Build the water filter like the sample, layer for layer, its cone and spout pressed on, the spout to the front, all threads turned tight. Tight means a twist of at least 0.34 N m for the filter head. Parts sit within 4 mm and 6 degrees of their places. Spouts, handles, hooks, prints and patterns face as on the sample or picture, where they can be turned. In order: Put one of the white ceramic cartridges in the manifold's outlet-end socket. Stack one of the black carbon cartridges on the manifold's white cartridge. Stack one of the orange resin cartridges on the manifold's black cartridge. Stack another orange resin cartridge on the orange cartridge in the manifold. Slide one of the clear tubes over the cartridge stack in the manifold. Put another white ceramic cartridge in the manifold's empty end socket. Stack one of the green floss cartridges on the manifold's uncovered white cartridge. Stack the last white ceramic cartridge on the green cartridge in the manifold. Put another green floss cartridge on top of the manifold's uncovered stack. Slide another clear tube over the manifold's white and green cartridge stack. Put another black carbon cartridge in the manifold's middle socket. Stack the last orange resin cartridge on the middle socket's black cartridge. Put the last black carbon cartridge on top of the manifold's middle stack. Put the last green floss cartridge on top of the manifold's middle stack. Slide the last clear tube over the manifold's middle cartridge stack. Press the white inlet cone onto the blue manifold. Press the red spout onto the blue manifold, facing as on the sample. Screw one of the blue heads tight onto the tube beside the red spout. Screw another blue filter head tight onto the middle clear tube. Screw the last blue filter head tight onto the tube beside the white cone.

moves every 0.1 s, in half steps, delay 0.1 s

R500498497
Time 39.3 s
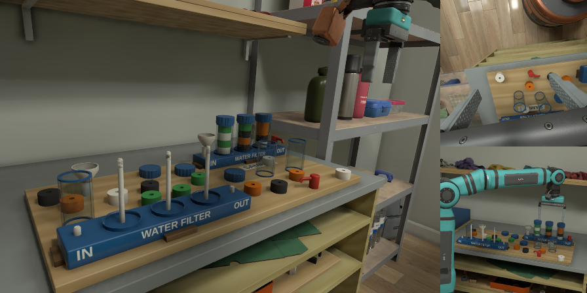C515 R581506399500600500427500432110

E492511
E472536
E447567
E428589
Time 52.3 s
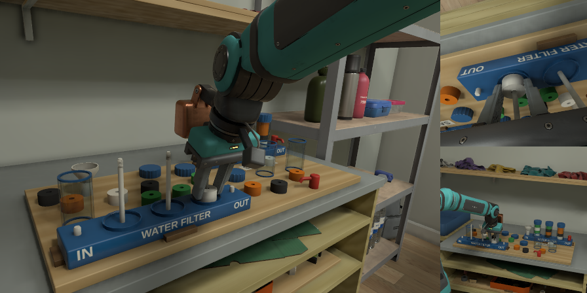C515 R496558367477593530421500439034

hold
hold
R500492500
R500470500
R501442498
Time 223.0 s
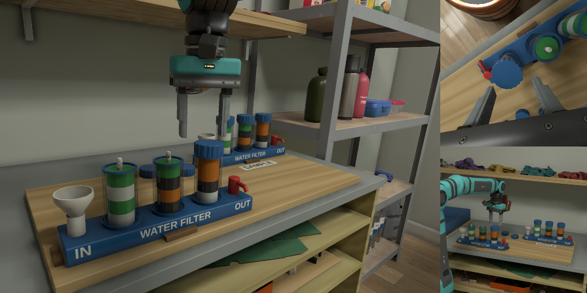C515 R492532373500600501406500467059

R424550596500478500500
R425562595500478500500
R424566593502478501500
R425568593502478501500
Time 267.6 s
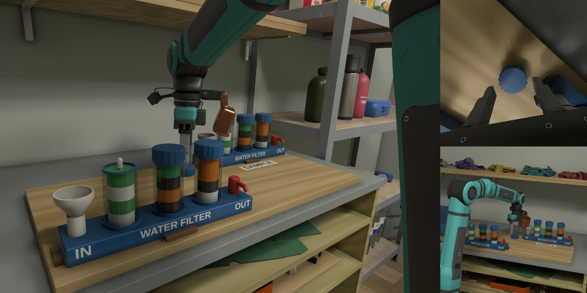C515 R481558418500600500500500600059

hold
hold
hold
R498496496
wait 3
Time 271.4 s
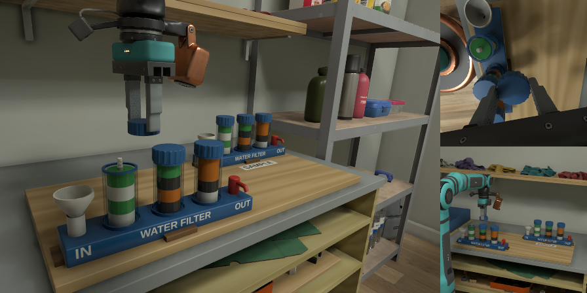C515 R469527359501600501426500567049

R480488394499458501500
R484498418498468501500
R490502448
hold
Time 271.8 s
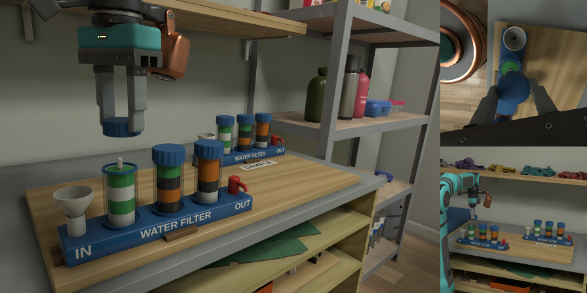C515 R466526345500600501414500551049

R499498491500496500500
hold
hold
hold
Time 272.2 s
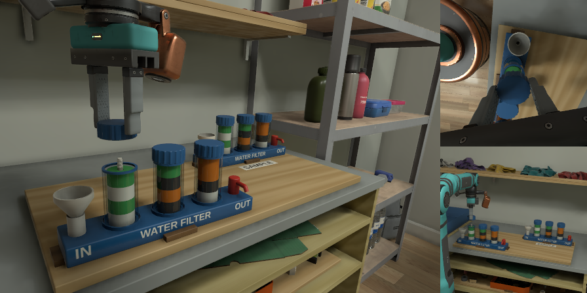C515 R466526344500600500413500550049

hold
hold
R503500501
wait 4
R502524499
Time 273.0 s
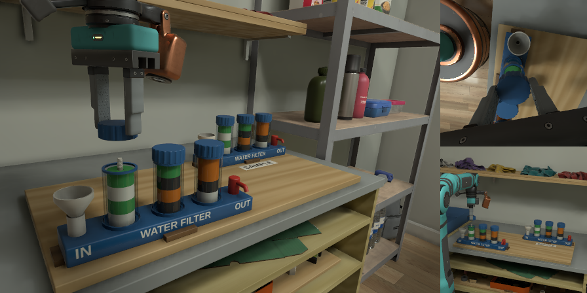C515 R466526345500600500413500550049

R502548499
R502558499
R502548499
R502528499500500500500
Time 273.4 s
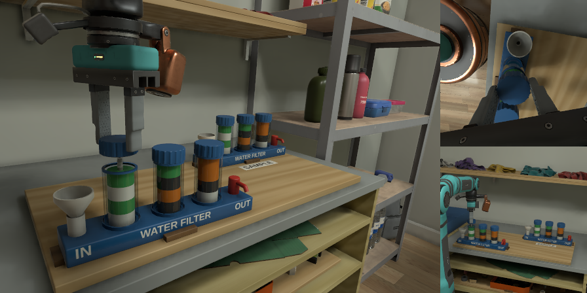C515 R466533345500600500413500550049

hold
hold
hold
hold
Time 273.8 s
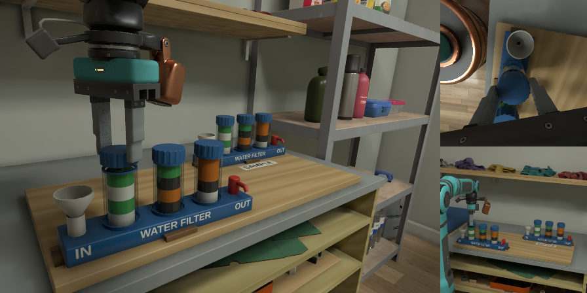C515 R466536345500600500413500550049

R502498499500544500500
R502500499500590500500
R502500499500628500500
R502502499500642500500
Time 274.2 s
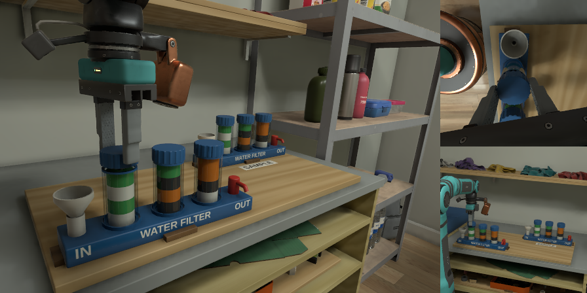C515 R466536345500600500436500577049

R503502500500646500500
R503502499500648500500
R503502499500648500500
R502502498500642500500
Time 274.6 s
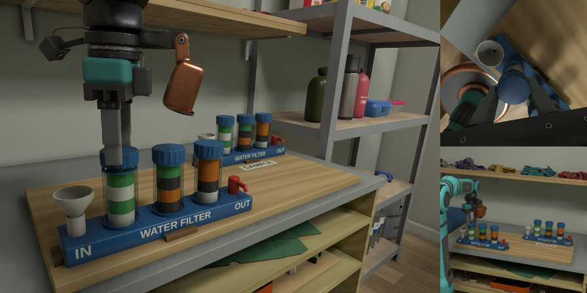C515 R466536345501600500510500600049

R502502500500604500500
R502502499500560500500
hold
hold
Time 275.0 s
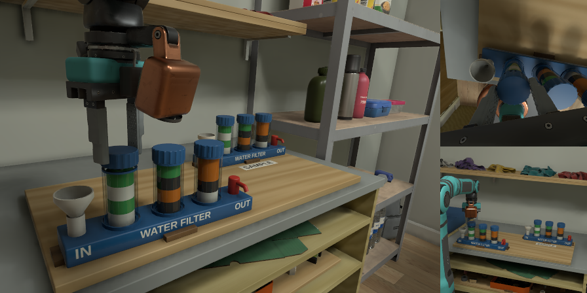C515 R466536345501600500552500585049

hold
hold
R502498499
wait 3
R502498499500500500511
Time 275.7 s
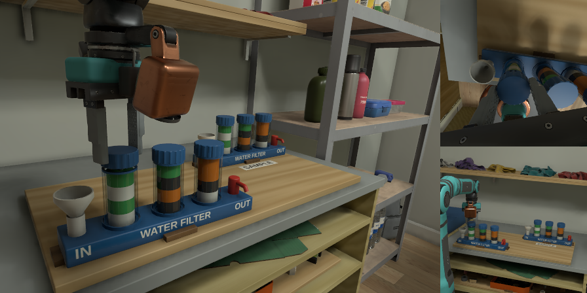C515 R466536345501600500553500585049

hold
R502498499500496500500
R502498499501462502500
R502500499501418502500
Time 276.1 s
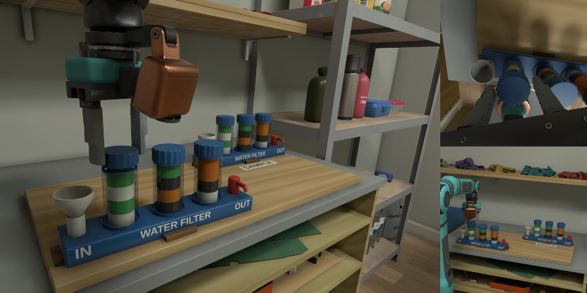C515 R466536345501600500550500587060

R501500497500378500500
R501498497500358500500
R501496498500350500500
R502494498500346500500
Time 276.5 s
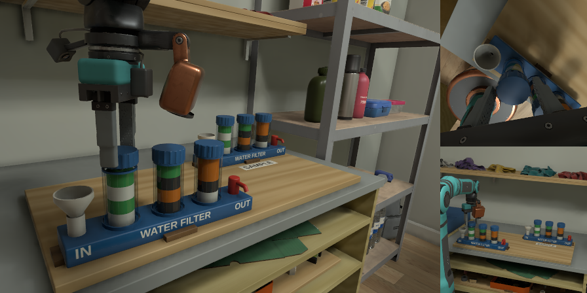C515 R466536345500600500483500599060

R502496498500346500500
R501496498500346500500
R501498498500346500500
R501498499500346500500
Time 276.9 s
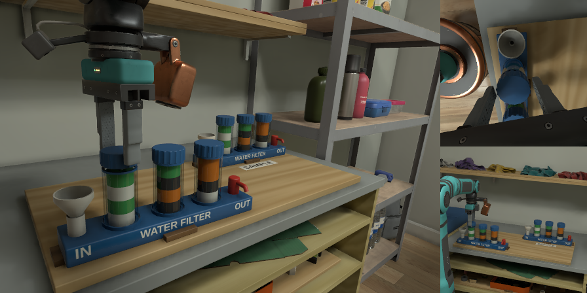C515 R466536345501600500416501554060

R501498497500346500500
R501498497500346500500
R502498498500346500500
R502498498500346500500
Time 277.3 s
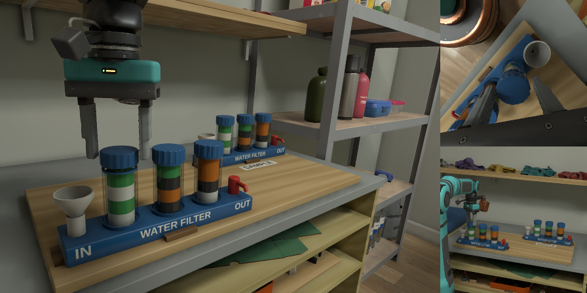C515 R466536344501600500404501474060

R502498499500346500500
R503498499500346500500
R503498500499346502500
R503498500498346501500
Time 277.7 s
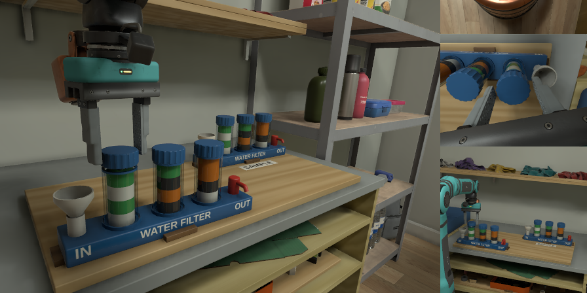C515 R466536344501600501455501411060

R502498499498346501500
R502498499500346500500
R502498498500346500500
R502498498500346498500
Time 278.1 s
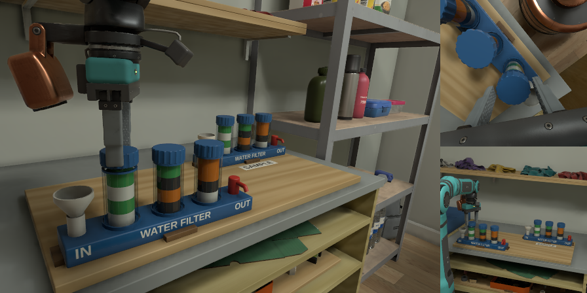C515 R466536345500600501535500406060

R501498498499344497500
R500498500498344499500
R500498500499346499500
R501498502500346500500
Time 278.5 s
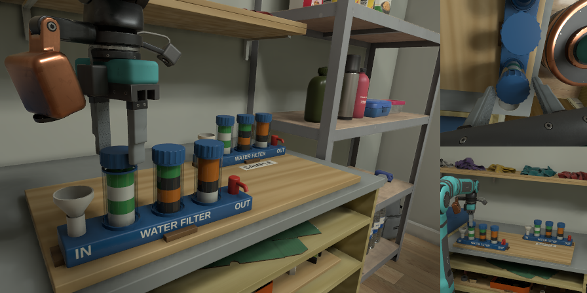C515 R466536345500600500589500455060

R502498499500346500500
R502498500500348500500
R500498498500384500500
R501498498500428500500
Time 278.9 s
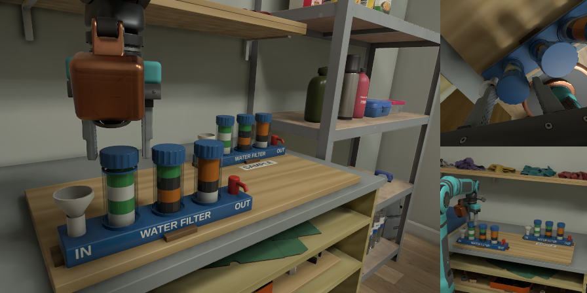C515 R466536345500600500591500542060

hold
hold
hold
hold
